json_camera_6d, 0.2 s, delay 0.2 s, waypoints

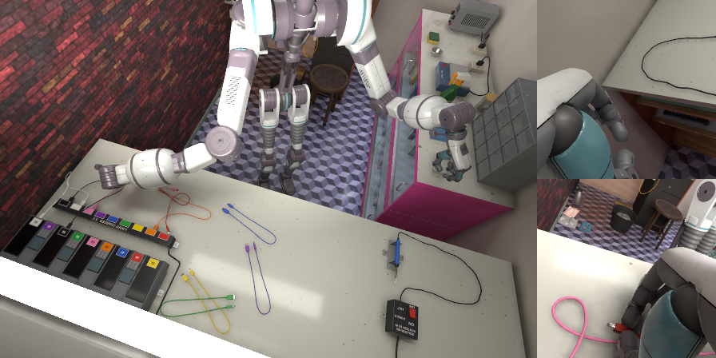R -569 0 1245, -15 45 88, 57 -69 44, 0, tips 24 38 132, 28 64 136, 9 54 93. L 715 -23 1095, -4 50 87, -54 -74 40, 2, tips 24 -42 133, 27 -75 135, 9 -54 93. Base. Camera 1102, 5 -50 -86
{"right": {"position": [-0.569, 0.000, 1.245], "rotation": [-0.806, -0.572, 0.153, 0.573, -0.689, 0.444], "gripper": 0.000, "thumb": [0.024, 0.038, 0.132], "index": [0.028, 0.064, 0.136], "middle": [0.009, 0.054, 0.093]}, "left": {"position": [0.715, -0.023, 1.095], "rotation": [-0.840, 0.454, -0.297, -0.541, -0.738, 0.403], "gripper": 0.002, "thumb": [0.024, -0.042, 0.133], "index": [0.027, -0.075, 0.135], "middle": [0.009, -0.054, 0.093]}, "base": [0.000, 0.000, 0.000]}

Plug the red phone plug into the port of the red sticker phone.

{"right": {"position": [-0.569, 0.002, 1.249], "rotation": [-0.807, -0.569, 0.158, 0.573, -0.691, 0.441], "gripper": 0.000, "thumb": [0.025, 0.053, 0.127], "index": [0.030, 0.053, 0.128], "middle": [0.009, 0.054, 0.088]}, "left": {"position": [0.714, -0.023, 1.095], "rotation": [-0.840, 0.452, -0.301, -0.542, -0.739, 0.401], "gripper": 0.003, "thumb": [0.024, -0.042, 0.133], "index": [0.027, -0.074, 0.135], "middle": [0.009, -0.054, 0.093]}, "base": [0.000, 0.000, 0.000]}
